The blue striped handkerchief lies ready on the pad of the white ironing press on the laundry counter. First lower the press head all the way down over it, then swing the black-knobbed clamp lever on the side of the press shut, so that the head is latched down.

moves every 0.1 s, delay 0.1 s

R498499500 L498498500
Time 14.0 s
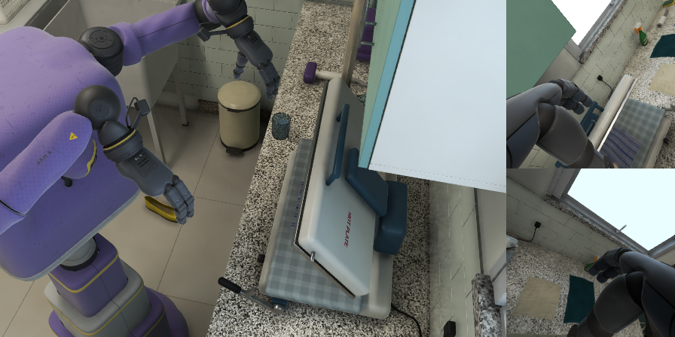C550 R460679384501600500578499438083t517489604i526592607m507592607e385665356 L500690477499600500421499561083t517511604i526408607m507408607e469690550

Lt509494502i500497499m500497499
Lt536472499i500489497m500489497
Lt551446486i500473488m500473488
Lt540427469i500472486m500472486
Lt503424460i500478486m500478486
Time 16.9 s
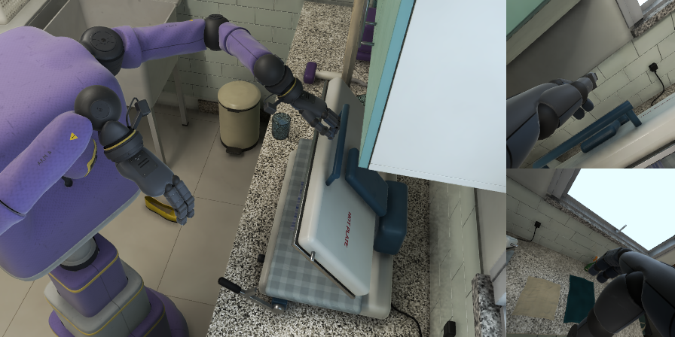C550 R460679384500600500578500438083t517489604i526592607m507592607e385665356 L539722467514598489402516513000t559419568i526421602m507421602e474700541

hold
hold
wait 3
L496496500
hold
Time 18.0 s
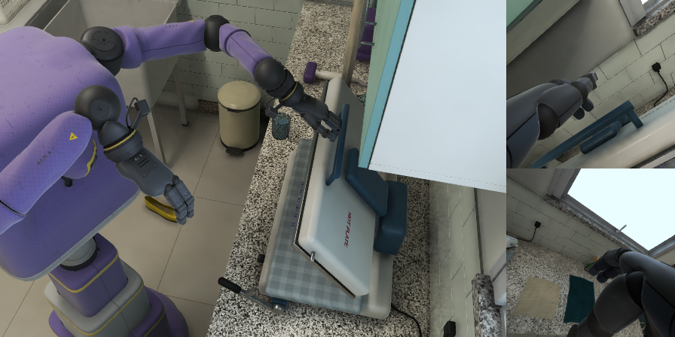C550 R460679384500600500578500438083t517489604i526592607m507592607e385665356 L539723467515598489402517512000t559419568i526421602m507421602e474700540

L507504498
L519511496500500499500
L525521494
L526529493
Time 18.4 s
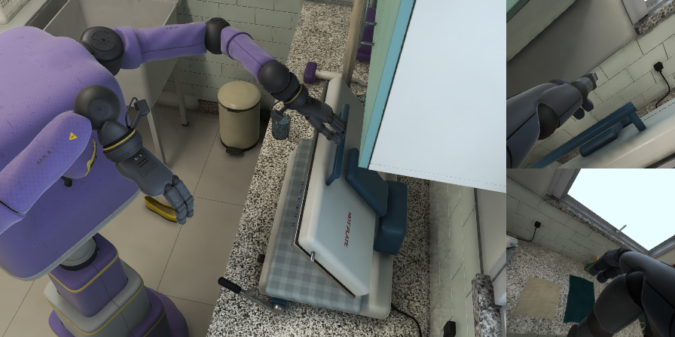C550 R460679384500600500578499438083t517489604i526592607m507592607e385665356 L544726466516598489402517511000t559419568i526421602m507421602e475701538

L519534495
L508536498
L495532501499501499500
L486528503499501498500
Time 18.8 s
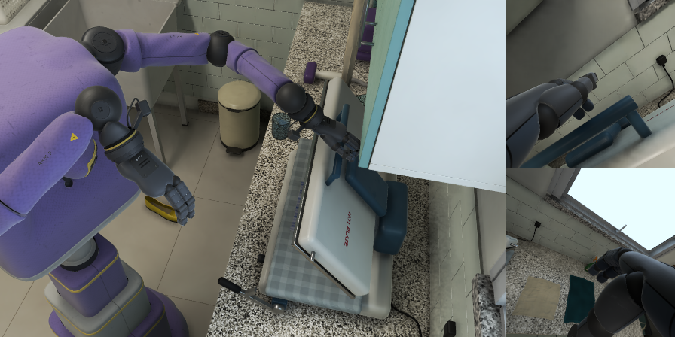C550 R461680384500600500578500438083t517489604i526592607m507592607e385665356 L553739464515598489402517511000t559419568i526421602m507421602e476707532

L480525505499500497500
L475525505499500497500e493503514
R498499500 L469533507500500497500
L466540508500500497500
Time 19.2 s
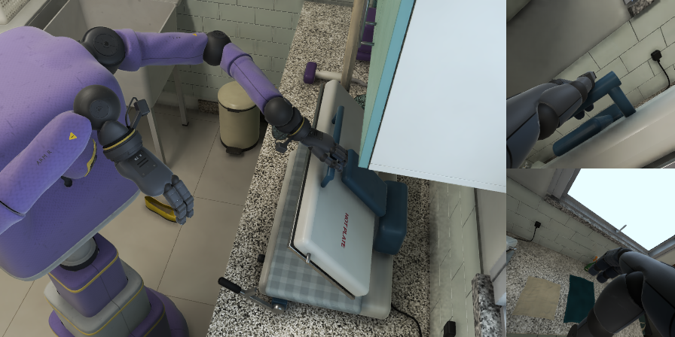C550 R460679384500600500578499438083t517489604i526592607m507592607e385665356 L546751466520597487403522511000t558418566i526421602m507421602e473709538

L465545508500501496500t500502503
L467549507500500496500t500502504
L471551506501500496500t500503504
L475553505501500496500t500503504
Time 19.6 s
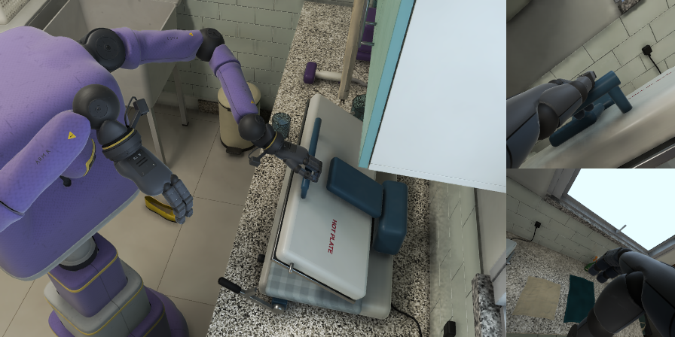C550 R460679384501600500578499438083t517489604i526592607m507592607e385665356 L533768469528595484405530511000t559418566i526421602m507421602e468713545

L479554504501500496500t499503504
L483554503501499497500e492527490
L488547501501499497500t500502504e493525488
L492539500501499497500e493524488
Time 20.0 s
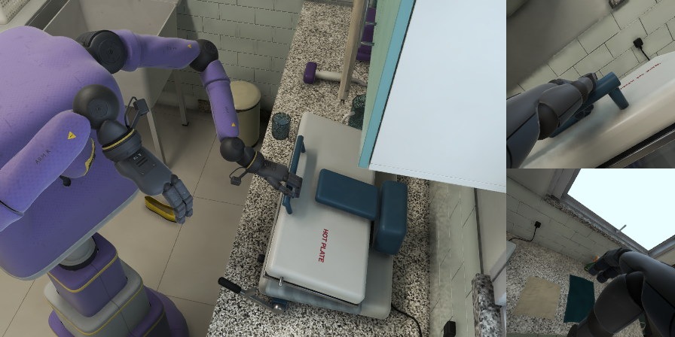C550 R460679384501600500578499438083t517489604i526592607m507592607e385665356 L523789471536592482408538510000t559419568i526421602m507421602e463723544

L493529500501499498500
L496520501
L498513501502499499500t498500501
L499509501t496499501
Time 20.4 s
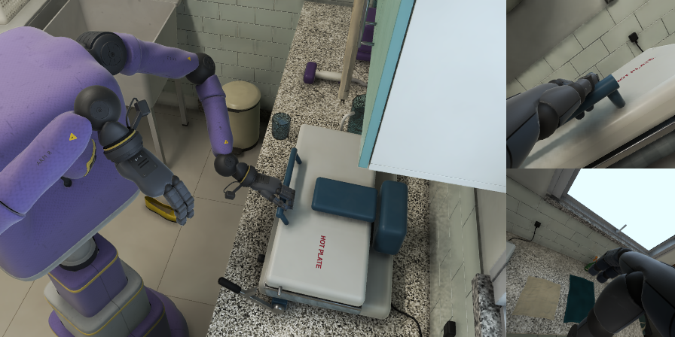C550 R460680384500600500578500438083t517489604i526592607m507592607e385665356 L521801471540590482410542510000t559420570i526421602m507421602e461731541

L500508500
L500507500t499501501
L500507500t501501501
L501508500t502502501
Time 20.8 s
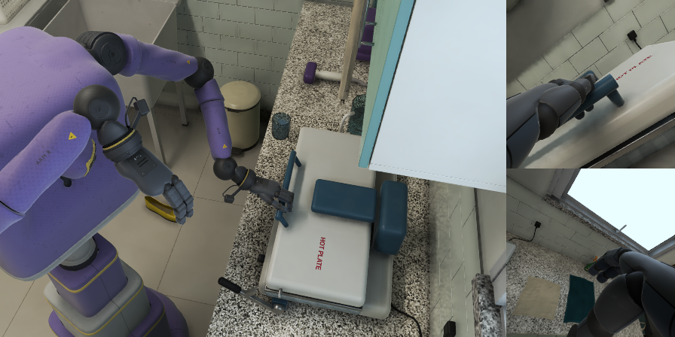C550 R460679384500600500578499438083t517489604i526592607m507592607e385665356 L520804471541590482410543510000t557418569i526421602m507421602e460733540

L501510500
L501511501t501503502
L500512500t502504503
L500514500
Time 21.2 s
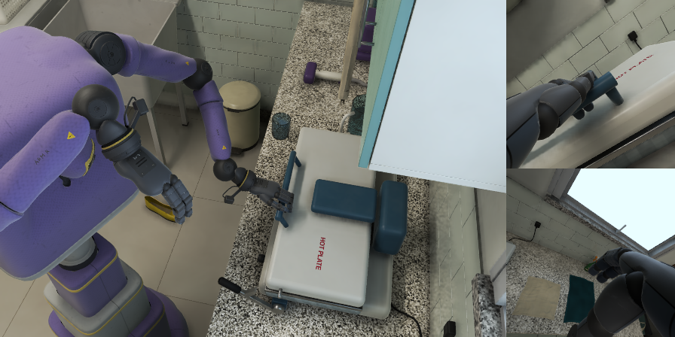C550 R460679384501600500578499438083t517489604i526592607m507592607e385665356 L521805471542589481411544509000t558417565i526421602m507421602e459734539

L500514500503500502500
hold
Lt502506507
Lt502506508
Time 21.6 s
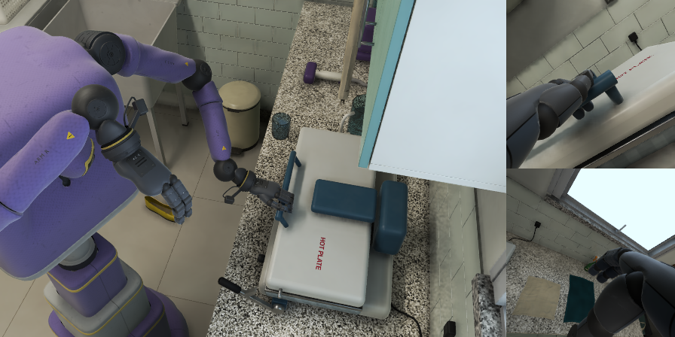C550 R459679384501600500578499438083t517489604i526592607m507592607e385665356 L521806471542588479411545509000t558416563i526421602m507421602e459735539

L499512500
L498501500504500503500t502507509
L496484500503501503500t501507510
L489469497502502502500t501507509
L478457493500503502500t501503504e507474516
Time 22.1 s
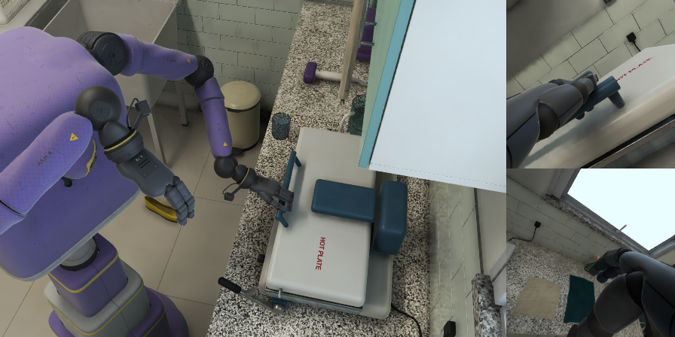C550 R461680383500600500578500438083t517489604i526592607m507592607e385665356 L520802471539590480410542511000t559421571i526421602m507421602e460732541

L464465489500505503500t500498497e505479512
L454481485500506504500t500496495e501492505
L451495482501506505500t499496495
L451502480501506505500
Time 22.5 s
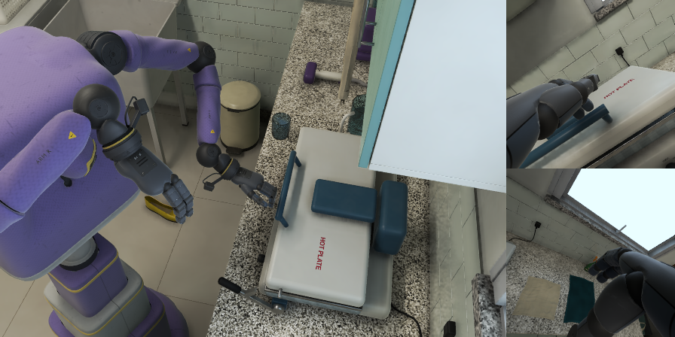C550 R460679384501600500578499438083t517489604i526592607m507592607e385665356 L504790465533592477409537518000t559420570i526421602m507421602e461725547

L450505480501506505500
L450505481501506505500
L450505480501506505500
L450506479501506505500e495520485
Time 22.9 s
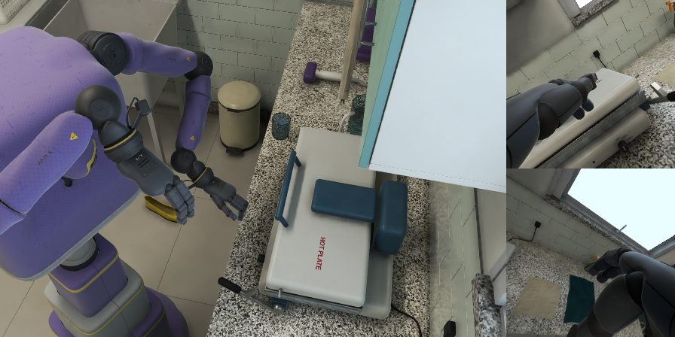C550 R460679384500600500578500438083t517489604i526592607m507592607e385665356 L485793457524594476408530526000t559419568i526421602m507421602e459731544

L452511477501506505500e494522481
L457516475501506505500e491525478
L465525472501506506500e489525475
L474532470501506506500e490524471
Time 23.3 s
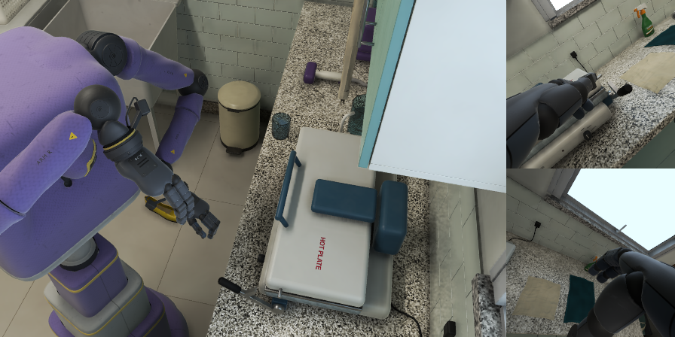C550 R460679384500600500578500438083t517489604i526592607m507592607e385665356 L463800445513596476409521535000t559419568i526421602m507421602e455741536

L483537469501506505500e491522469
L490540469501505504500e491520468
L494539469501505504500e491517467
L495538470501505504500e490514466
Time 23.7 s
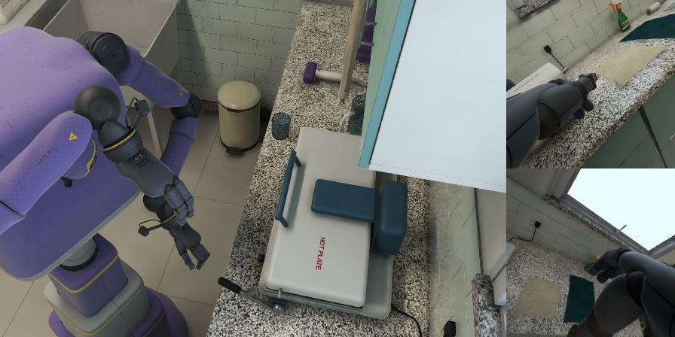C550 R460679384500600500578500438083t517489604i526592607m507592607e385665356 L457817431503597476411514543000t559419568i526421602m507421602e451751523

L496532476500504503500e491511470
L497524482500503502500
L497514490
L498504497
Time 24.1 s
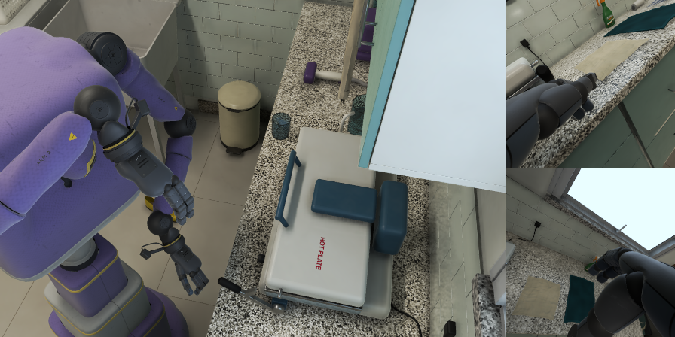C550 R460679384500600500578500438083t517489604i526592607m507592607e385665356 L456831421498597477413509548000t558419568i526421602m507421602e447756510

hold
hold
hold
L499499500
L503500499
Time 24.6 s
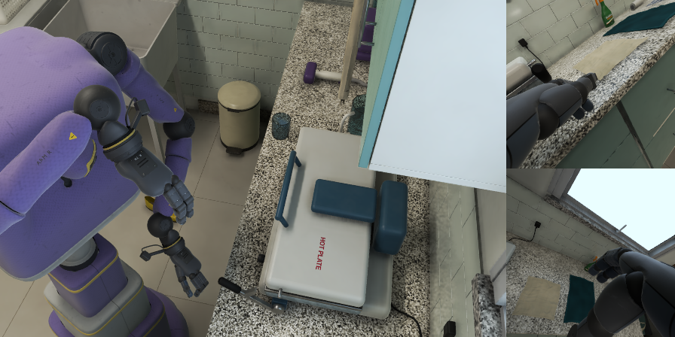C550 R460679384500600500578499438083t517489604i526592607m507592607e385665356 L456831421498597477413509548000t558419568i526421602m507421602e446757509

L514502497
L524504495
L529502494
L528496493500500501500
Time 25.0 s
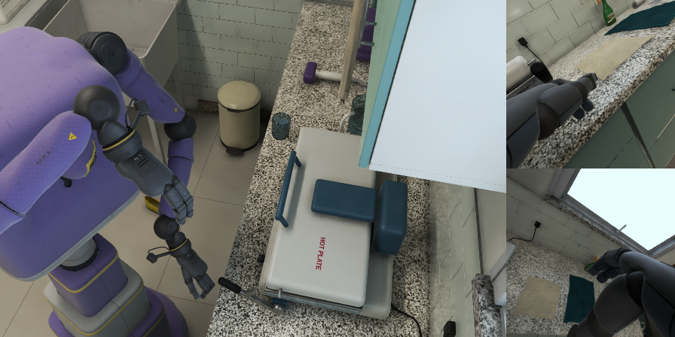C550 R460679384500600500578499438083t517489604i526592607m507592607e385665356 L461833420498597477413509548000t558419568i526421602m507421602e448756507

L524485493499498502500e515489495
L521474494497496502500e516488500
L519466493496494503500e516487503
L522462492495492504500e517486503
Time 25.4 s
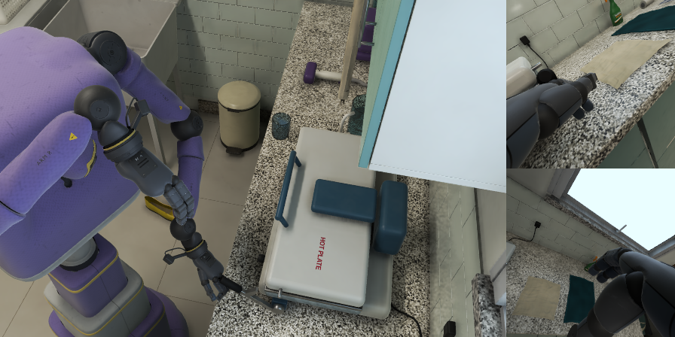C550 R460679384500600500578500438083t517489604i526592607m507592607e385665356 L472827417496597475411508545000t558419568i526421602m507421602e453752506

L525462491494492506500
L530464490494492506500
L533468488494491506500
L532473488494492505500m500499500
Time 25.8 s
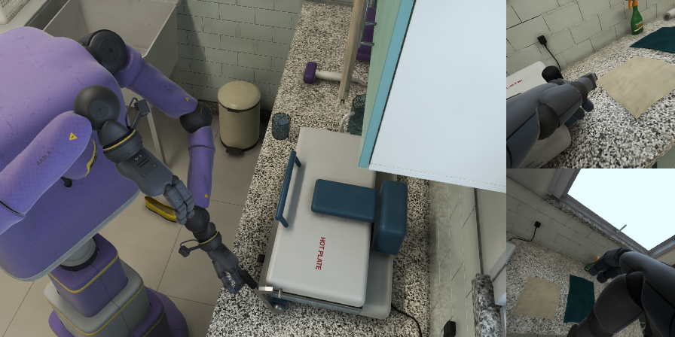C550 R460679384500600500578500438083t517489604i526592607m507592607e385665356 L484812413492594466406504534000t558419568i526422602m507422602e460746507

L528481490495494504500
L524489493497496502500
L521494494
L518496495500499500500
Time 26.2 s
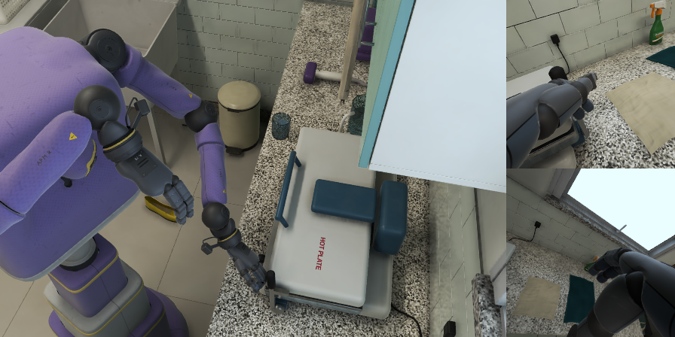C550 R460679384500600500578500438083t517489604i526592607m507592607e385665356 L495804409490590458403500525000t558419568i526422602m507422602e464742504

L514497496m500497499
Lm500495499
hold
Lm500493499
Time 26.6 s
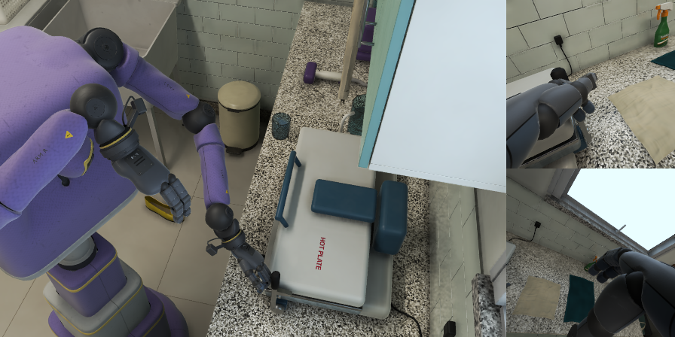C550 R459679384501600500578499438083t517489604i526592607m507592607e385665356 L499803408491590457402501522000t558419568i526426602m507426602e464742501

L506498499m500492499
L494498502m500491498e503497505
L479496506500501501500m500491498e500500512
L463492511e497503518
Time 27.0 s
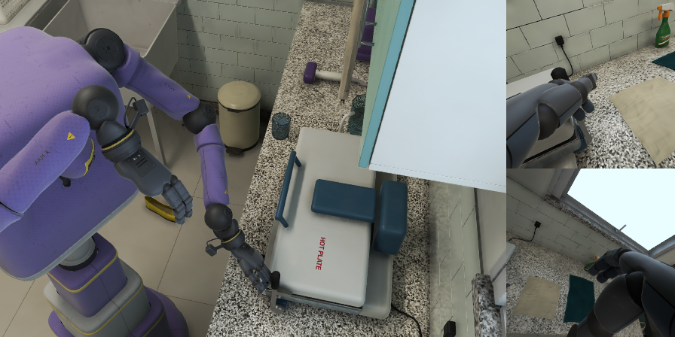C550 R460679384500600500578500438083t517489604i526592607m507592607e385665356 L498803408492590457402502522000t558419568i526422602m507422602e464743503

L456485515m500499500e496504521
L458478517500500500500m500502500e497501520
L463475516e499499518
L469474514e500497515
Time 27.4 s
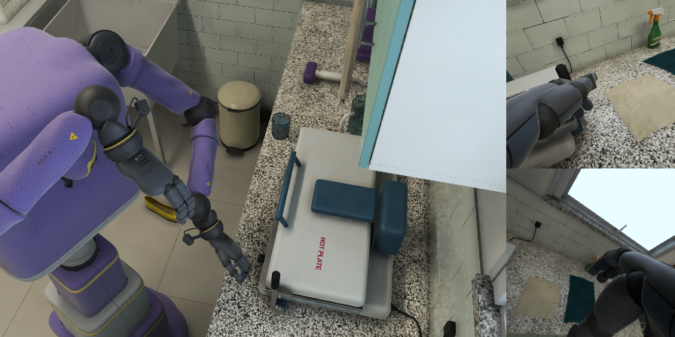C550 R460679384501600500578499438083t517489604i526592607m507592607e385665356 L482797413492590457402501522000t558419568i526420601m507420601e462744512

L475476513e501497512
L481480510e501497509
L485485507e501498505
L491491504
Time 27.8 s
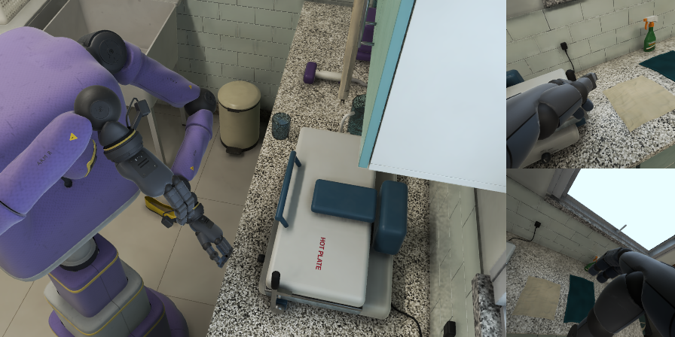C550 R460680384500600500578500438083t517489604i526592607m507592607e385665356 L471787418492590457402501522000t558419568i526421602m507421602e462743517

hold
hold
hold
hold
